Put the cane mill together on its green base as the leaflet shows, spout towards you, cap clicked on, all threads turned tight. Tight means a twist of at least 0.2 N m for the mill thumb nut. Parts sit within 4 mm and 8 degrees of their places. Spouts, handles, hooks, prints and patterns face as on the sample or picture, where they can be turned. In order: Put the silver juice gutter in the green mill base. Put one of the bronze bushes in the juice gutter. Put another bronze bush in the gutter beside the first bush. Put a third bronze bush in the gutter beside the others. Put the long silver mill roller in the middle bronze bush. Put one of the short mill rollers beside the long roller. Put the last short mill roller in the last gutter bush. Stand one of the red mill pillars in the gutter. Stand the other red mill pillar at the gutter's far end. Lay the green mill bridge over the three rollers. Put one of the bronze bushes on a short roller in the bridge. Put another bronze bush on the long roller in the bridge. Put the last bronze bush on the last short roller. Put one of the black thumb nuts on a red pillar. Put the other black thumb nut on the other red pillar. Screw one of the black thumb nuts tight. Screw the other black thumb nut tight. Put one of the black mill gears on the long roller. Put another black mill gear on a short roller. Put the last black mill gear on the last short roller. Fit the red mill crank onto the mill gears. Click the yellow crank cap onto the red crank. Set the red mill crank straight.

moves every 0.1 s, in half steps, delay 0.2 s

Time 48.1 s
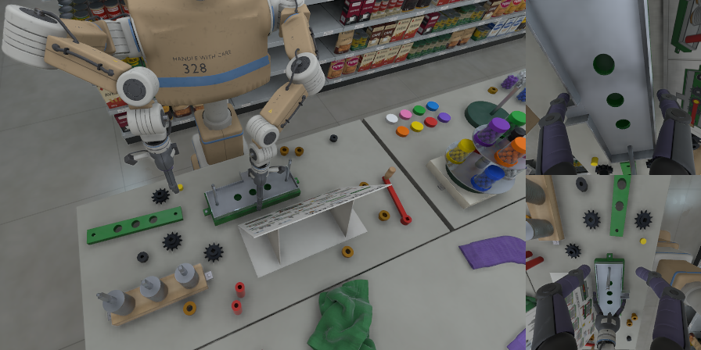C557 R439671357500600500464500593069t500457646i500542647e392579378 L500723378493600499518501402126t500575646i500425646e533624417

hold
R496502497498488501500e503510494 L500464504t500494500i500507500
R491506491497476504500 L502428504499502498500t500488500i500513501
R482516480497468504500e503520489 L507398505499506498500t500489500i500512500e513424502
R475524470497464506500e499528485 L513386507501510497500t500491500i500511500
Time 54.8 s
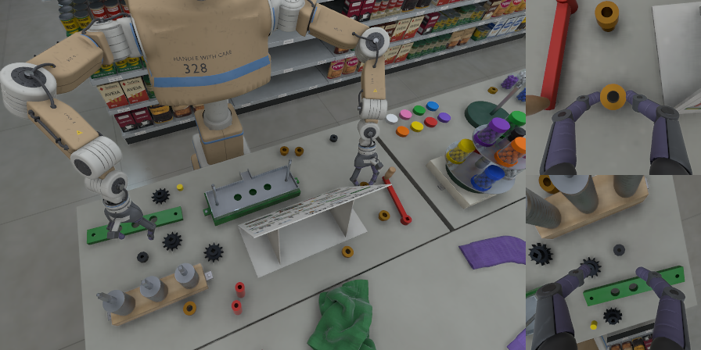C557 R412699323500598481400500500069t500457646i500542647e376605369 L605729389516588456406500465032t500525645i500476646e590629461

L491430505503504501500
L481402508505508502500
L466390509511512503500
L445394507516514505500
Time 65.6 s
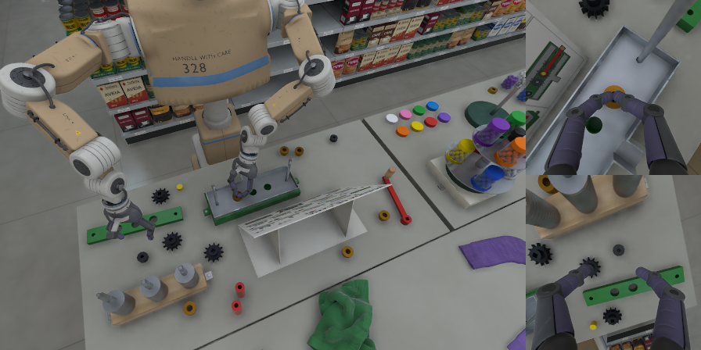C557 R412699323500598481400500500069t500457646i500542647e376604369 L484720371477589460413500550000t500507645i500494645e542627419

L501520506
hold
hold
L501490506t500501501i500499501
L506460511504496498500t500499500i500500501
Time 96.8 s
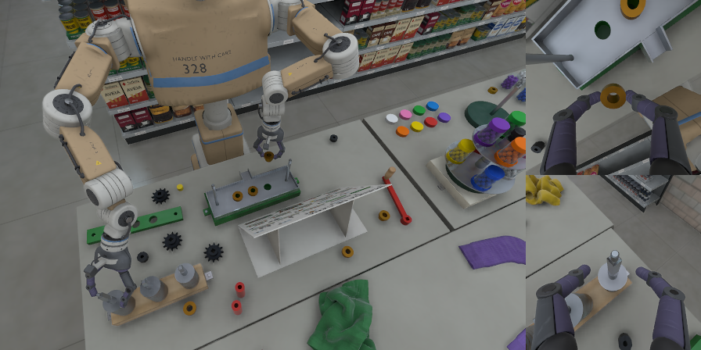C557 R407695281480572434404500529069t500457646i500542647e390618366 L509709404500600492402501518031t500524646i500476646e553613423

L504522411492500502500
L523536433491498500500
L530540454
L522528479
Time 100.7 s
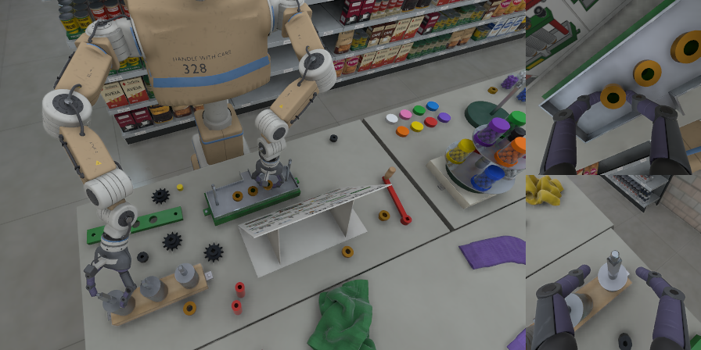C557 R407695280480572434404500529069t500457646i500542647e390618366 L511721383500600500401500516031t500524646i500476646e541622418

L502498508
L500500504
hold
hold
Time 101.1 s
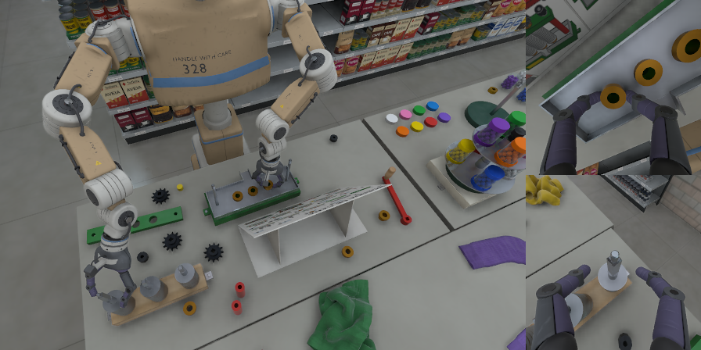C557 R407695280480572434404500529069t500457646i500542647e390618366 L511721383500600500401500516031t500524646i500476646e542622418

hold
L501498502
hold
hold
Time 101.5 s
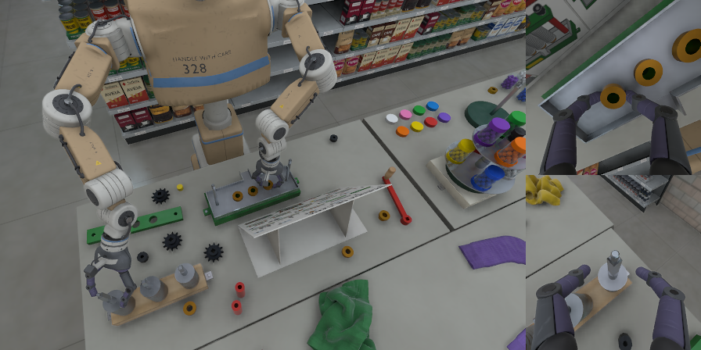C557 R407695280480572434404500529069t500457646i500542647e390618366 L511721383500600500401500516031t500524646i500476646e541622418

hold
R500512504 L502502504
R501530502 L502504504
R499540503
R500538504
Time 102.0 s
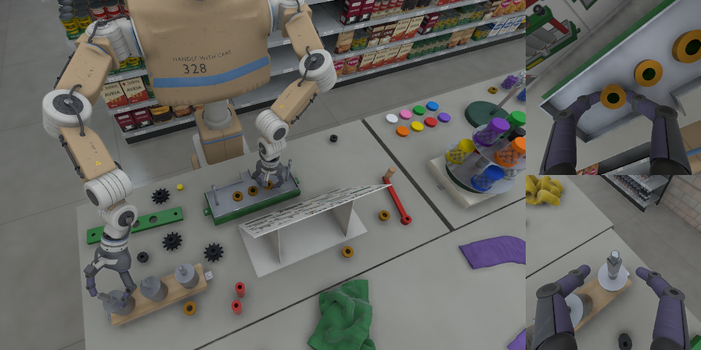C557 R407697281480572434404500529069t500457646i500542647e391621366 L511722383500600500401500516031t500524646i500476646e541623418

R501532506 L502500504
R503524505
hold
R500500504498500501500
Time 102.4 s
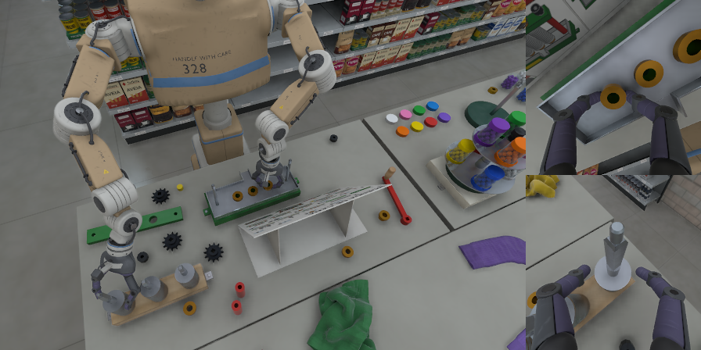C557 R407705280480572434404500529069t500457646i500542647e393626366 L511722383500600500401500516031t500524646i500476646e541623418

R500496504
hold
Rt500506500i500494500 Lt500491497i500512497
Rt500512500i500488500 Lt500497499i500504499
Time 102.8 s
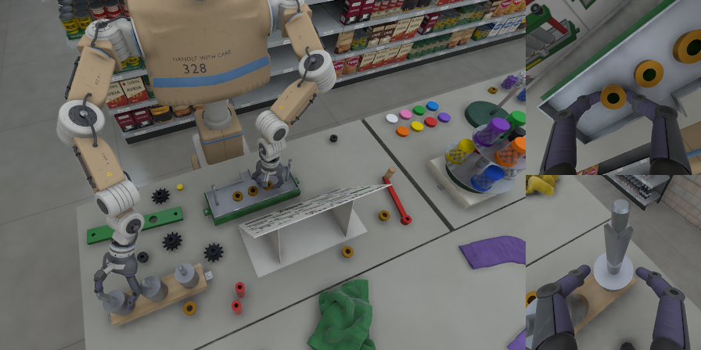C557 R407706280480572433404500529069t500457646i500542647e394626366 L511722383500600500401500516031t500524646i500476646e541623418

Rt500512500i500488500 Lt500501500i500499500
Rt500511500i500489500 Lt500503500i500497500
Rt500508498i500487497 Lt500505500i500495500
Rt500521493i500467489 L500500504t500507500i500493500
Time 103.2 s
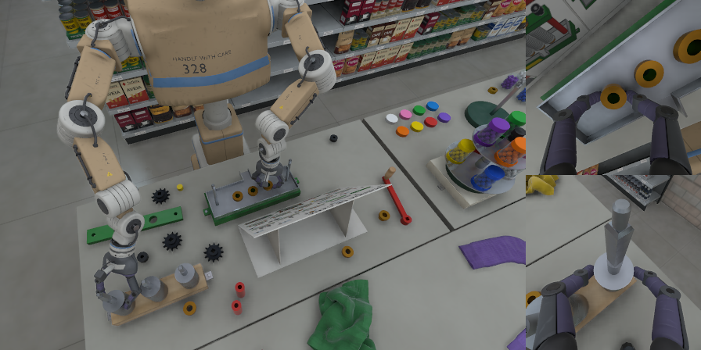C557 R407706280480572433404500529051t500467647i500534647e394626366 L511722383500600500401500516035t500527646i500474646e541623418

Rt500533486i500452477
Rt500534486i500452476 Lt500504500
Rt500535485i500450475 L502496504i500496501
Rt500535486 L502486504
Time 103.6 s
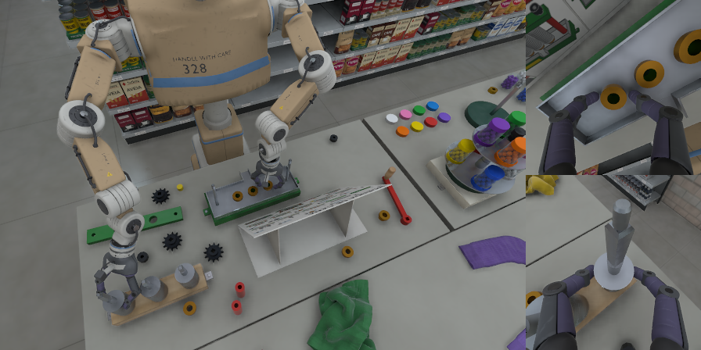C557 R407707280480572433404500529048t500468646i500533646e394626366 L511722383500600500401500516047t500533646i500469646e541623418

L502476504t500499500
L502472504i500501500
L500476504
L500484504t500499500
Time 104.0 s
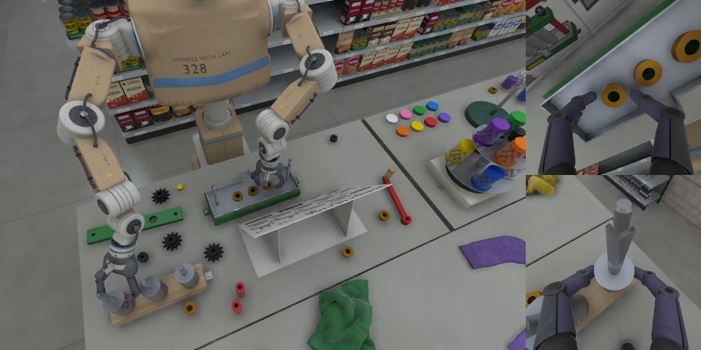C557 R407707280480572433404500529048t500468646i500533646e393626366 L511720383500600499401500516050t500533646i500467647e542621418

hold
Li500501500
hold
Lt500490500i500509500
Lt500483501i500524500
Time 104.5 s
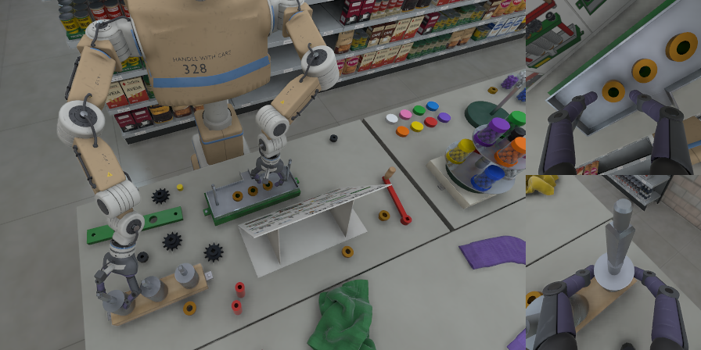C557 R407707280480572433404500529048t500468646i500533646e393626366 L511717383500600500401500516047t500532646i500468647e542620418

Lt500483501
Lt500485499
Lt500491499
hold
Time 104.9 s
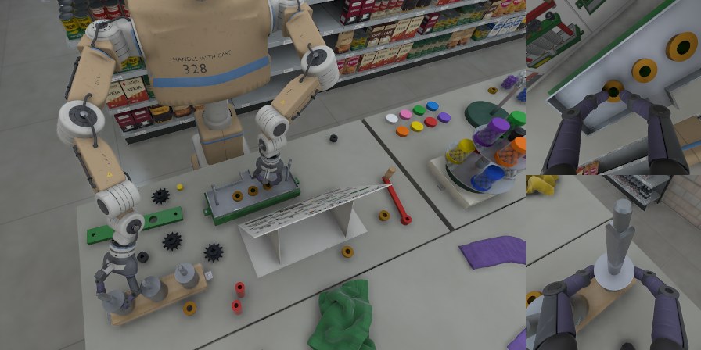C557 R407707280480572433404500529048t500468646i500533646e393626366 L511718383500600500401500516007t500513647i500490647e542620418

Lt500499500
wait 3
L502502504
L502508504
L502512504
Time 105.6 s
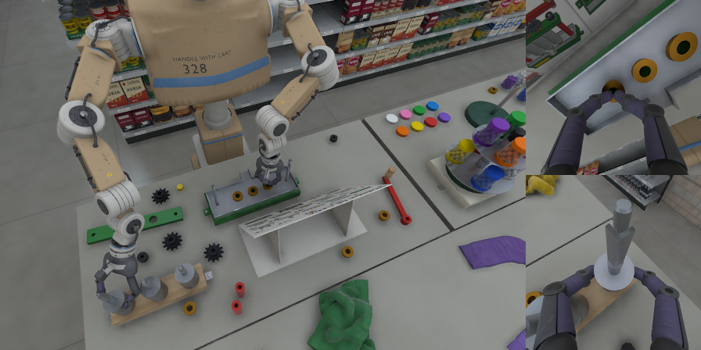C557 R407707280480572433404500529048t500468646i500533646e393626366 L511718383500600500401500516000t500509646i500492647e542620418

L502514504i500499500
L502516504i500497501
L502518504t500499500i500495501
L504520503
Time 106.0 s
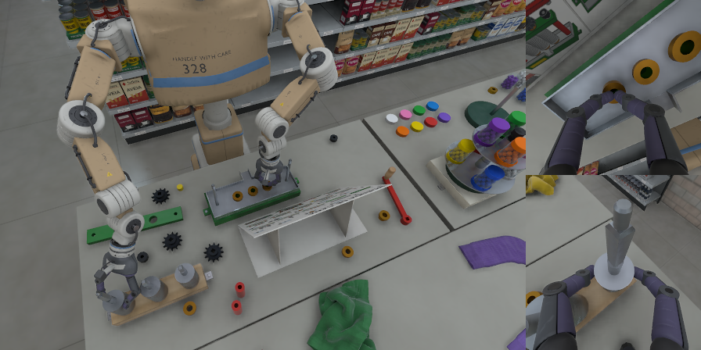C557 R407706280480572433404500529048t500468646i500533646e394627366 L510720383500600500401500516000t500508645i500492646e541621418

L506524503t500503503i500498501
Lt500506505
L508524502t500510507i500500502
Lt500513508i500501502
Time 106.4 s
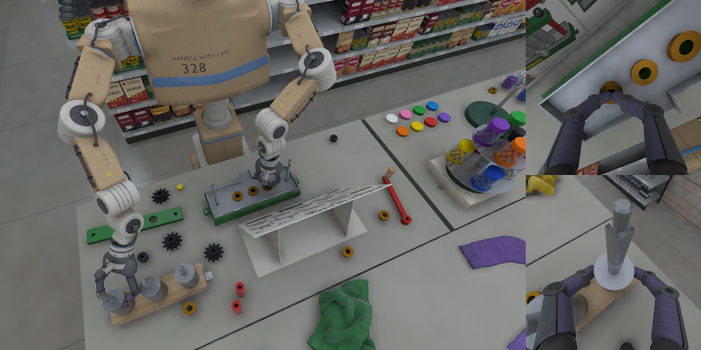C557 R406706280480572433404500529048t500468646i500533646e394627367 L510720383499600499401499517000t500505644i500491646e541622418

Lt500517508i500502502
Lt500519507i500503500
R502490504 Lt500521506i500501499
R502484504 Lt500521505
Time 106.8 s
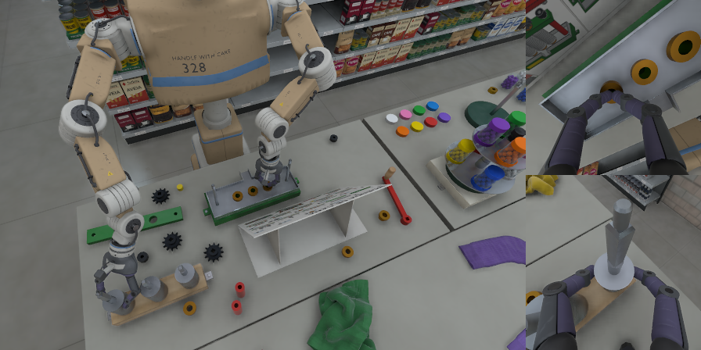C557 R406706280480572433404500529048t500468646i500533646e395627367 L510720383499600500401499517000t500506646i500493648e541622418

R502480504 Li500499499
R501474502 Lt500518505i500498499
R503470501 Lt500515506i500496500
R503468501 Lt500513507i500494501
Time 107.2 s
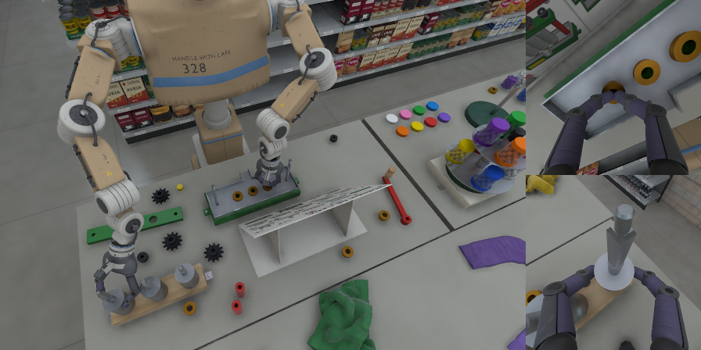C557 R406706281480572434404500529048t500468646i500533646e394626366 L511720383499600500401499517000t500509644i500494646e542622418

Lt500511508i500494502
R503474505 Lt500508507i500494502
Lt500509507i500495503
hold
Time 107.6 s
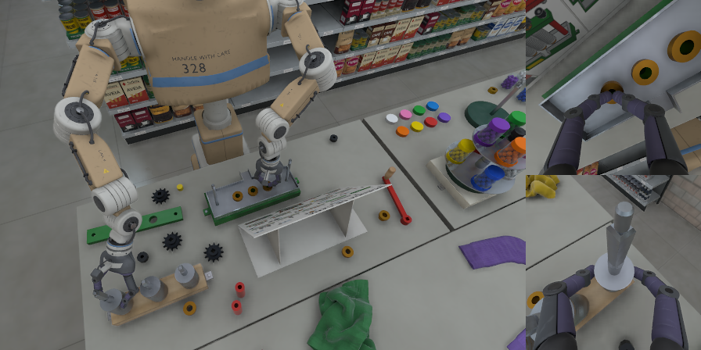C557 R406703281480572434404500529048t500469646i500533646e393624366 L510720383499600500401499517000t500505645i500490646e542622418

hold
Lt500507500i500505499
Lt500509500i500507498
R503488505 L508526502t500511500i500508498
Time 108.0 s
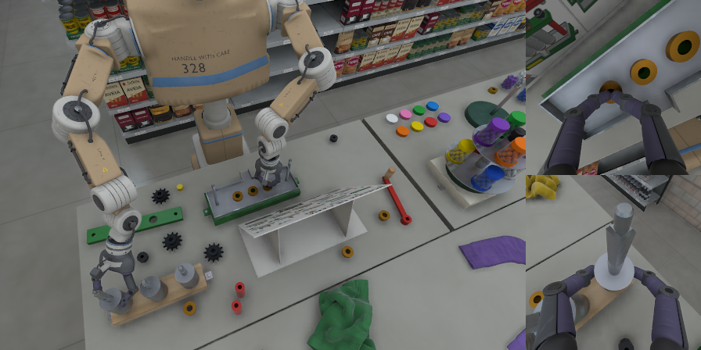C557 R406702281480572434404500529048t500469646i500533646e393624366 L510720383499600500401499517000t500505645i500491647e542622418

Lt500511503i500504499
Lt500509507i500500501
Lt500503507i500495502
hold
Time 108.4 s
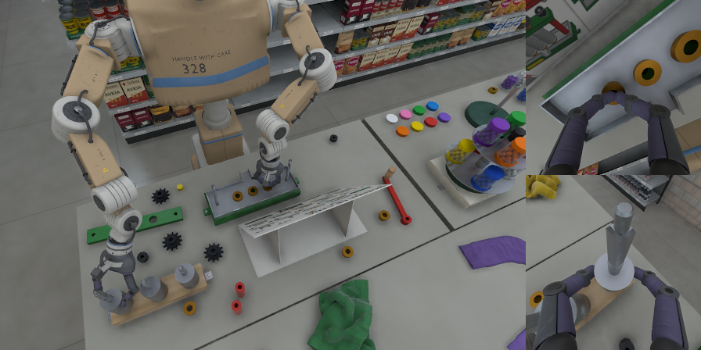C557 R407702281480572434404500529048t500469646i500533646e392623366 L511721383499600500401499517000t500509642i500497645e542622418

hold
Li500499500
R506488503
R505488502
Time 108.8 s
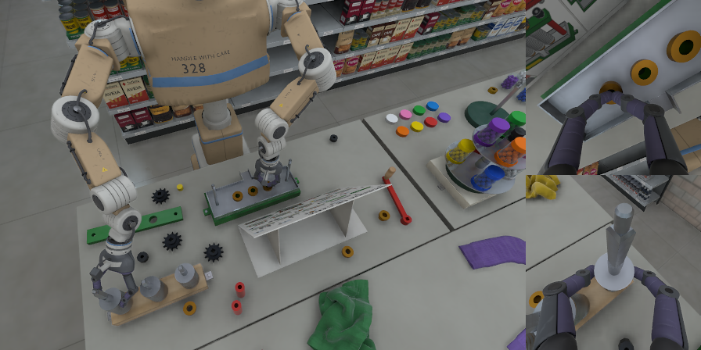C557 R406702281480572434404500529048t500469646i500533646e393623366 L510720383499600500401499517000t500505643i500492647e542622418

hold
hold
hold
hold
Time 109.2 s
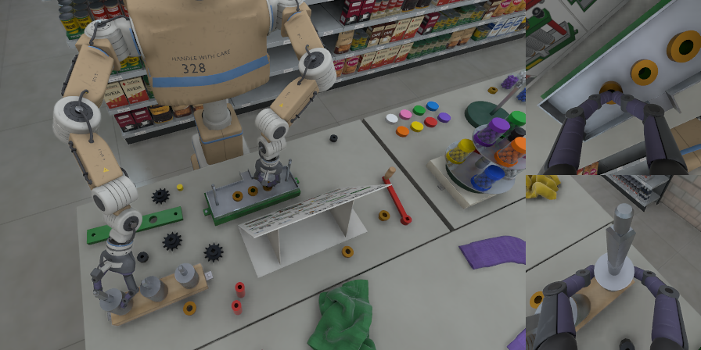C557 R407702280480572434404500529048t500469646i500533646e393624366 L510720383499600500401499517000t500505643i500492646e542622418

hold
hold
R503482505 L510492501t500519503i500487500
R503472505 L514462501t500533502i500475500
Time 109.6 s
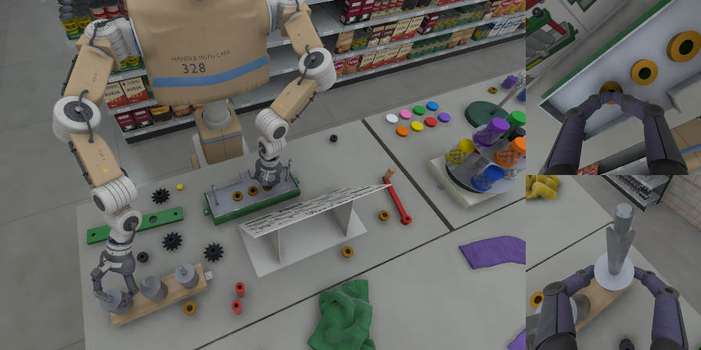C557 R407702280480572434404500529048t500469646i500533646e393624366 L510720383499600500401499517000t500506644i500492646e542622418

R502460508 L532436492502492499500t500534499i500473500
R499454514500498500500 L558422484504484498500t500514499i500484500
R498458522500494500500 L582432478504482498500t500499500i500494500
R501466527500490500500 L594450480504482500500
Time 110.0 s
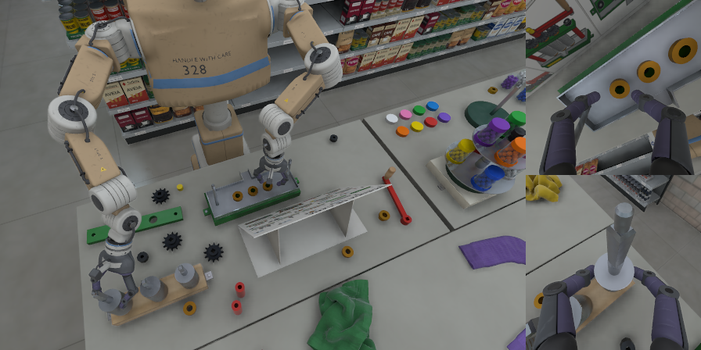C557 R407697280481572434404500528048t500469646i500533646e390620366 L519709379500600501400500510056t500539645i500467646e546615419

R503472539500488500500 L609464486500482500500
R504474550500486500500 L609474495496482500500
R509476566500484500500 L615480506488482500500
R513476575500484500500 L612486517486482499500
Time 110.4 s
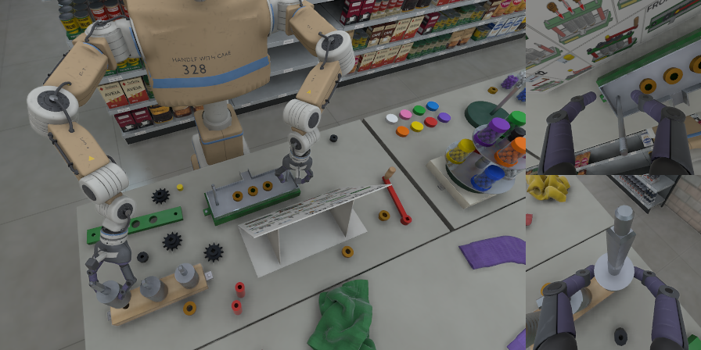C557 R407693288487572432402500519048t500469646i500533646e381614367 L540702376500600501400500497051t500534646i500466647e555610424

R518480579503482501500 L612490525483482498500
R522484577503482501500 L610494531483482498500
R528486571503482501500 L609496536482484496500
R531488570503482501500 L608496539482484496500
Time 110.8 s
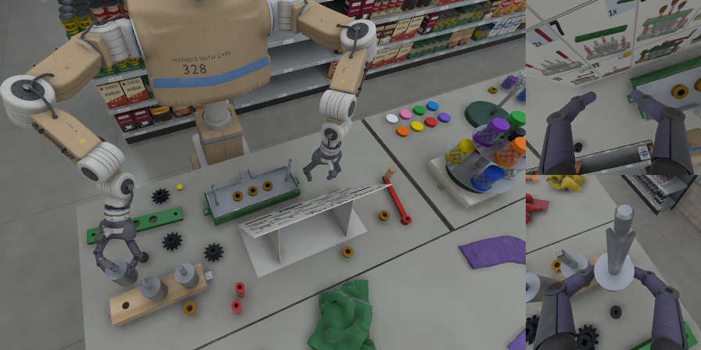C557 R411692303495573432400500507048t500469646i500533646e372610369 L563700381501599489401500484051t500534646i500466647e572608436

R535488565502480499500 L605496543485484497500
R539488563503480501500 L606496544486482496500
R543486558503480501500 L602494545489482497500
R546488555503480501500e514492497 L602494545492482498500e530500554
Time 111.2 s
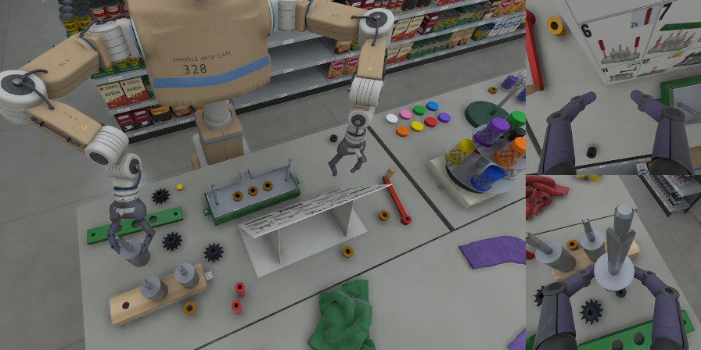C557 R417691313503574433400500495048t500469646i500533646e369609370 L582700387505598480403500475051t500534646i500466647e585609451

R547488549502478499500e513494495 L589492538494484497500
R548488547502478499500e517496493 L571490530496484497500
R549486544500478500500e521494493 L539492517497488499500
R551488543500478500500e523498492 L514496508
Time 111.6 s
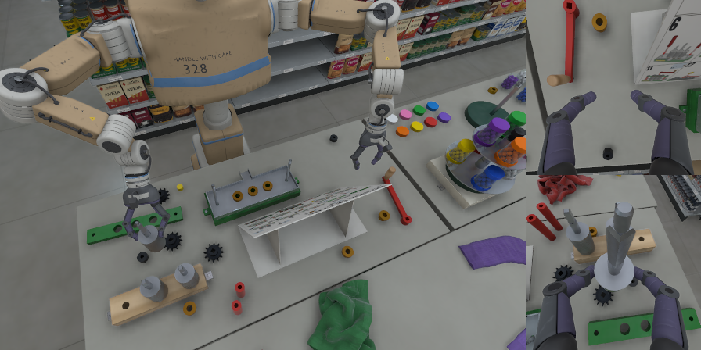C557 R427691323513575435402500480048t500469646i500533646e371608370 L600699395509597476407500463051t500534646i500466647e590609462

R553488539500478500500e524498494
R554486537502478499500e524496494
R551486536502478499500e524496494
R553484535500476500500e527492495
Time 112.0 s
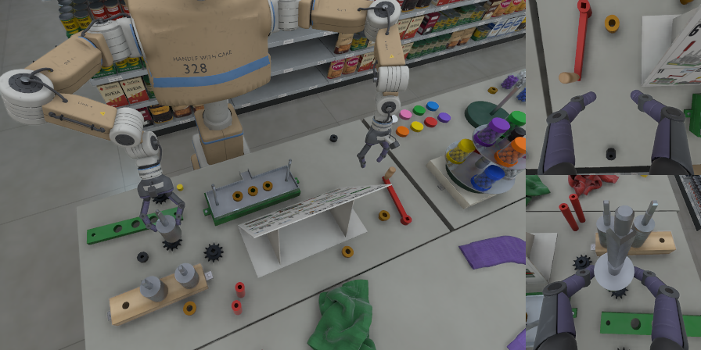C557 R438691331523575438406499465048t500469646i500533646e375608369 L602699395510597476408500461051t500534646i500466647e591609463

R554486537500476500500e527496495
R554484532500478500500e527498495
R555486534500478500500e528496496
R555486534499476498500e529496495
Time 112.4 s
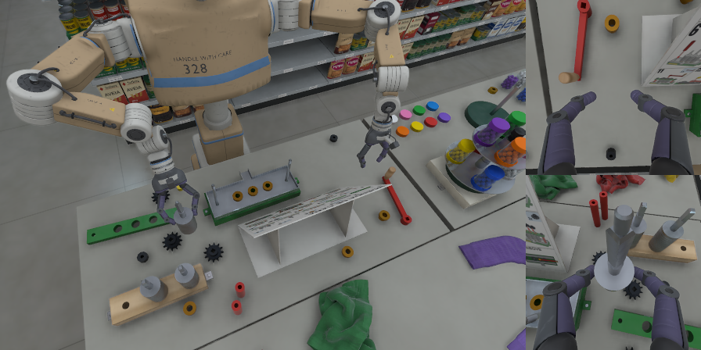C557 R450690337532575443413499451048t500468646i500533646e380607368 L602699395510597476408500461051t500534646i500466647e591609463

R553484535499478498500e528498496
R553484535499478498500e528500496
R550486537499478498500e528502496
R551486538499476498500e528504496
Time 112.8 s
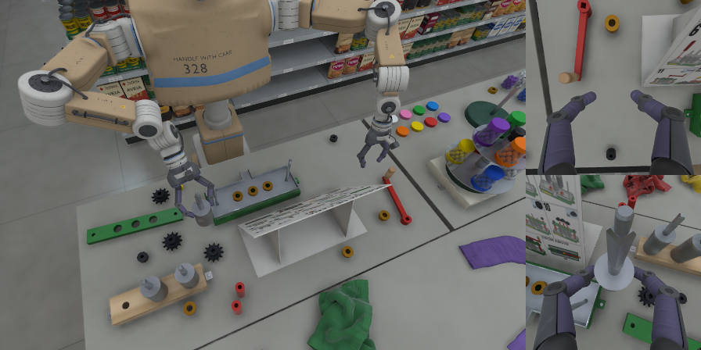C557 R463689344542575449423499436048t500469646i500533646e387607367 L602699395510597476408500461051t500534646i500466647e591609463

R551486538499478498500e529502498
R549484539499478498500e533500498
R549486544499478498500e531502499
R546488543499478498500e530502500
